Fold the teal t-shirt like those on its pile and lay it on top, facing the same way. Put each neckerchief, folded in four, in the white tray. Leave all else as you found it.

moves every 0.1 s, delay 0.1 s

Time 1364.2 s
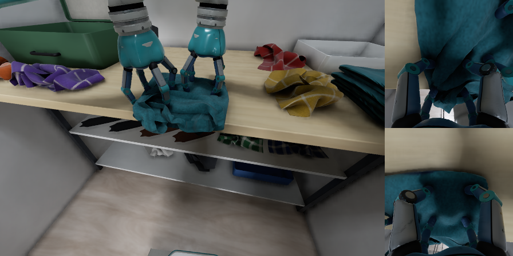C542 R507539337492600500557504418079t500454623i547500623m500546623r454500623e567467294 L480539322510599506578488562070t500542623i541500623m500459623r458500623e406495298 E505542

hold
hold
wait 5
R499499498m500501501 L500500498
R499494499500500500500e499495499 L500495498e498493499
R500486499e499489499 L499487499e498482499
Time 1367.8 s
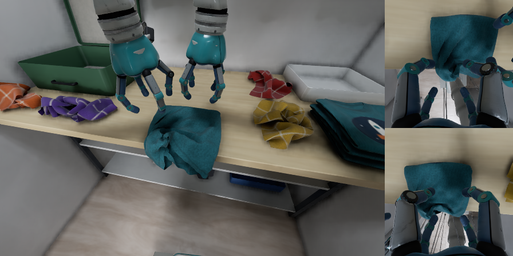C542 R507541330494600507559510420070t500458623i540500623m500542623r460500623e572470292 L478540320513598512581482556071t500543623i542500623m500458623r457500623e401490296 E505542

R499501468512497498500r496500501 L490502488510511498500
R499502469512497498500 L490503487511511497500
R499503470512497497500 L490504488511511497500
R500504471512498497500 L491504487511512498500
R499505472512498497500 L491505487511512498500
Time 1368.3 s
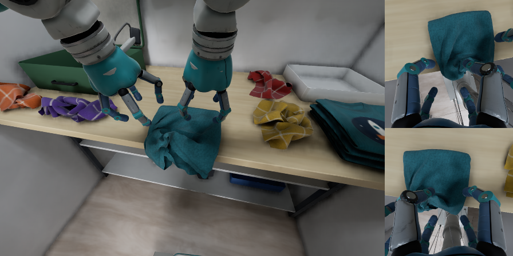C542 R507542314497596529564525427072t500457623i542500623m500543623r457500623e577468292 L473542314522593528589469533071t500543623i542500623m500458623r457500623e389492289 E505542

R499506474512497497500 L491506487511511497500
R499505475513497497500 L491506487511511497500
R499505476513497497500 L492506487511511497500
R499506478512498498500 L492506487511510497500
R499508479513498498500 L492507486511508496500
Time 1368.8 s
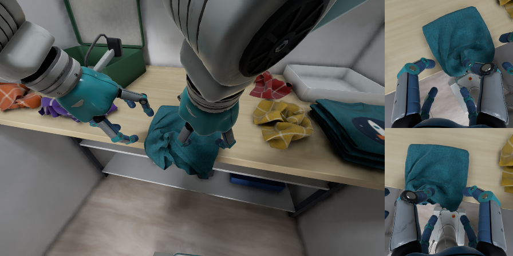C542 R506546301499586551569538438072t500457623i542500623m500543623r457500623e570470292 L468546308534585541591460506071t500543623i542500623m500458623r457500623e378494279 E505542

R499507482513499498500e476511498 L494507487510505494500
R499505488510500499500 L496506490507503494500e487518472
R500504492507500500500 L498504492505501495500e492526469
R500504492506500500500 L503503492505502495500e498543456
R500504492507500500500e492515496 L501504493505501495500e505556437
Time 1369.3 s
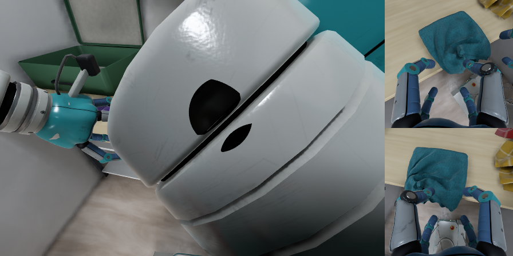C542 R506549293500574568571548448072t500457623i542500623m500543623r457500623e561476291 L466549302546574550587452491071t500543623i542500623m500458623r457500623e370501265 E505542

R499505491508500500500e491519495 L496506492506499495500e514561419
R499508490510500500500 L493509490508499494500e523554410
R500510489511500500500 L492511490508499493500e524537418
R499510489511500500500 L492512489509499493500e517517435
R499512490512500500500 L494513488510499493500e511505448
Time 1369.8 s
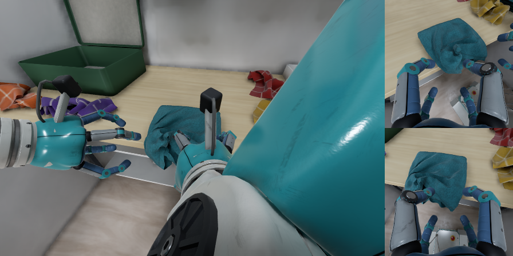C542 R505553289500561579571556457072t500457623i542500623m500543623r457500623e554485289 L464553298554561558581443485071t500543623i542500623m500458623r457500623e378529224 E505542

R499511492511500500500 L496511490508500493500e508500462
R500507493508500500500 L498508492506500494500e505499474
R500504496505500500500 L499504495504500497500e503499485
L500501498502500499500e501500494
hold
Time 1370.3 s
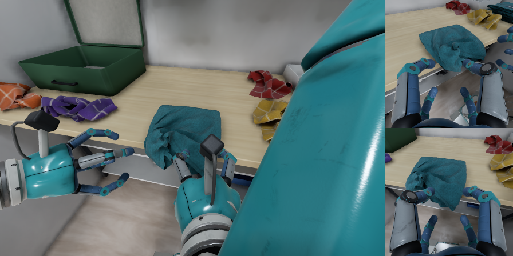C542 R505558285500547588571563467072t500457623i542500623m500543623r457500623e546493284 L462558294559547565575438477071t500543623i542500623m500458623r457500623e381530206 E505542

hold
R500494505497500500500e500487505 L503496500499500501500t500498500i499500500m500502500r502500500
R501489510494501500500e501474509 L506494501498500501500t500490500i490500500m500510500r510500500e508506502
R502485516491501501500e506465512 L508492503498500502500t500488500i488500500m500512500r512500500e515510501
R502482520488501502500e512457514 L511491504497501503500t500488500i488500500m500512500r512500500e520514502
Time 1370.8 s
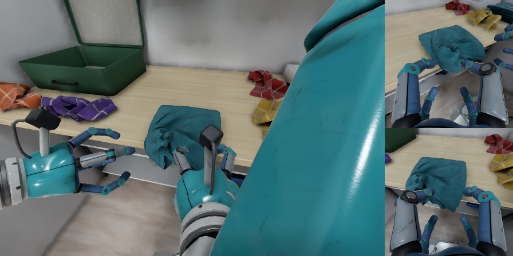C542 R505556287500551586571561464072t500457623i542500623m500543623r457500623e546488286 L463557294559548565575438478066t500540623i540500623m500460623r460500623e383531206 E505542

R502481524485501501500e515451513 L513491504496501503500t500496499i494500499m500506498r507500498e523516505
R502481527484502501500e522454510 L513491505496501503500t500487496i481500494m500520493r520500493e525516507
R501484527484502502500e529465508 L513493506496501504500t500497499i497500499m500504499r504500499e526515509
R501487528484502502500e531475505 L513494506496501504500t500490497i487500496m500513496r514500496e522513513
R501492529484502502500e529483503 L512495506496501504500t500504502i507500503m500493503r493500503e516510517
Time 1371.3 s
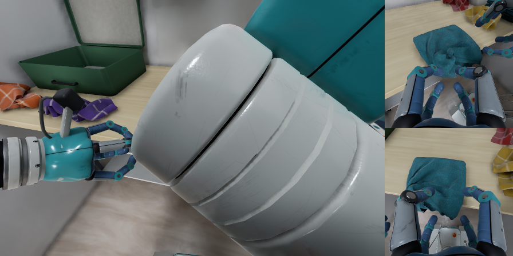C542 R506548300501572570568551447072t500457623i542500623m500543623r457500623e556465292 L470553297557556561579441481030t500523621i521500620m500479620r479500620e396539209 E505542

R500495531484502502500e529494502 L511496506496500503500m500493503r493500503e513508519
R500499533484502503500 L511497506496500503500i508500503
R501503535484502503500 L511497506496501504500
R500505536484502503500 L510498507497501504500
R499507535484502503500 L508499507497501503500
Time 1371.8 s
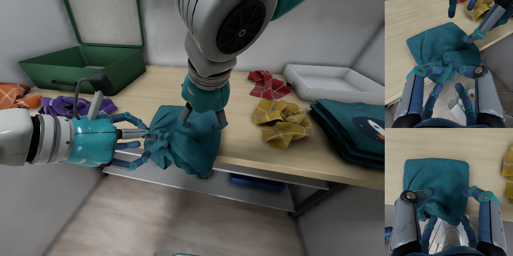C542 R506547317499590544563535431072t500457623i542500623m500543623r457500623e569462293 L476552300553564555582445484040t500527623i527500623m500473623r473500623e403543219 E505542

R499509531485502503500 L508502506
R499512525485502503500 L508504506
R498516517487502502500 L507507506e511503500
R499518511490501500500 L505508506e513504496
R499518505494501499500 L503507504e506502499
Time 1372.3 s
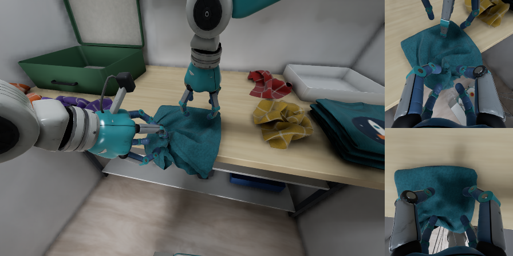C542 R506554332496598517558516420072t500457623i542500623m500543623r457500623e567471292 L480554304552567553584447485041t500527623i527500623m500473623r473500623e408545224 E505542

R499515502496501499500 L502505502e497499504
R500509500 L501502501e496498504
hold
hold
hold
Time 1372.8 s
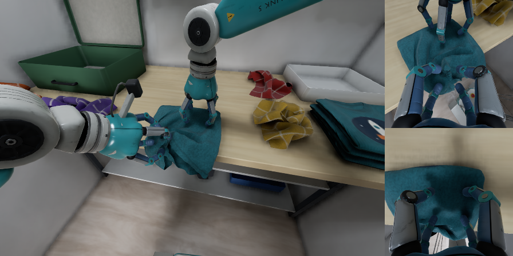C542 R506561334497599510558510419072t500457623i542500623m500543623r457500623e562478291 L481557306552567553584447485041t500527623i527500623m500473623r473500623e409545225 E505542

R499500500 L500500500
R500501500 L502500501500501500500
R500503499 L503501502500502501500
R500504499 L503502503499503501500
R500505499 L504503504499504501500
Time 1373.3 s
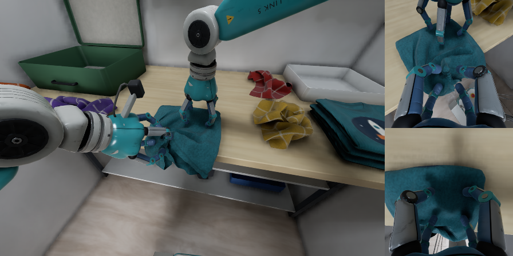C542 R506562334497599510558510419072t500457623i542500623m500543623r457500623e562479291 L482558306552567552584448484041t500527623i527500623m500473623r473500623e409545226 E505542

R500506500 L504504505499504501500
R500505500 L504504504499504501500
R500504499 L503503503500503501500
R500503499 L502502502500502500500
R500502499 L502501501500502500500
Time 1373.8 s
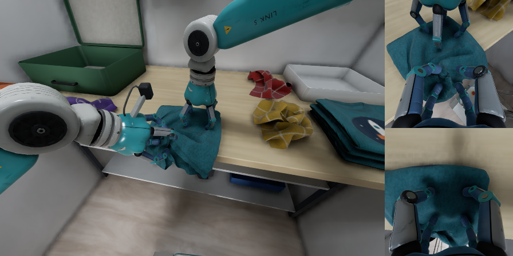C542 R505565334497599510558510419072t500457623i542500623m500543623r457500623e561481290 L484561308555569548583449479041t500527623i527500623m500473623r473500623e408544232 E505542

R500501499 L501500501
hold
hold
hold
Lt500496500i496500500m500504500r505500500
R500499500 L501499499
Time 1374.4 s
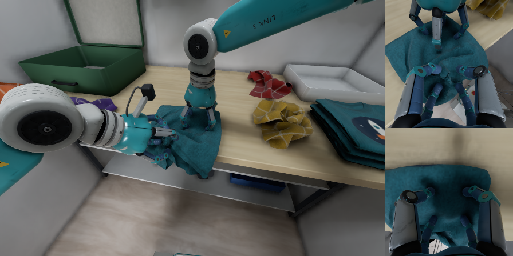C542 R505566334497599510558510419072t500457623i542500623m500543623r457500623e561482290 L485561309555569547583449477041t500527623i527500623m500473623r473500623e408544233 E505542

Lt500496500i496500500m500505500r505500500
Lt500496500i495500500m500505500r505500500
Lt500496500m500505500r505500500
Lt500496500i495500500m500505500r505500500
Lt500496500i495500500m500505500r506500500
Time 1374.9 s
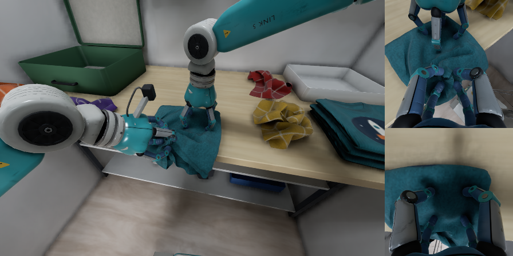C542 R505566334497599510558510419072t500457623i542500623m500543623r457500623e561482290 L485561309555569547583449477027t500520623i521500623m500479623r480500623e408544233 E505542

Lt500496500i495500500m500505500r506500500
Lt500496500i495500500m500505500r506500500
Lt500496500i495500500m500505500r506500499
Lt500496501i495500500m500505500r506500500
Lt500496501i495500500m500505500r506500500
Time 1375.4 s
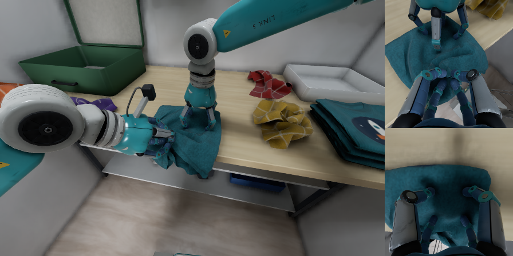C542 R505566334497599510558510419072t500457623i542500623m500543623r457500623e561482290 L485561309555569547583449477015t500514623i514500623m500486623r488500623e408544233 E505542

Lt500495500i495500500m500506500r505500500
Lt500494500i494500500m500506500r506500500
Lt500494500i494500500m500507500r508500501
Lt500494500i494500500m500508499r509500501
Rm500500501 Lt500493499i492500501m500511500r510500498
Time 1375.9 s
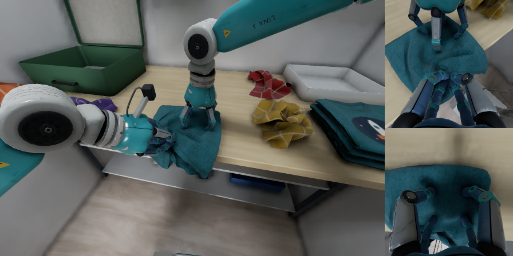C542 R505566334497599510558510419072t500457623i542500623m500543623r457500623e561482290 L485561309555569547583449477005t500508624i508500624m500489626r492500627e408544233 E505542

Lt500492498i491500500m500513498r510500497
Lt500491495i485500495m500517493r516500493
Lt500480487i470500481m500535479r534500480
Lt500471477i458500463m500548461r548500461
Lt500469474i455500456m500551454r551500454
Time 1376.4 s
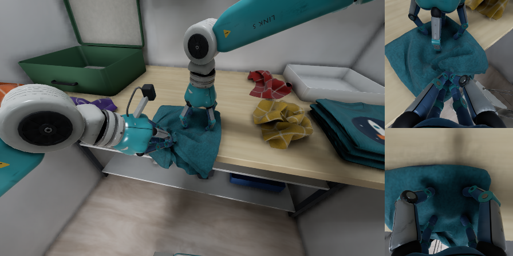C542 R505566334497599510558510419072t500457623i542500623m500543624r457500623e561482290 L485561309555569547583449477000t500504624i506500627m500491629r493500628e408544233 E505542

Rm500500499 Lt500472476
Lt500474478i455500457
Rm500501499 L500499500
hold
L501499500
L501500500
hold
Rm500500501
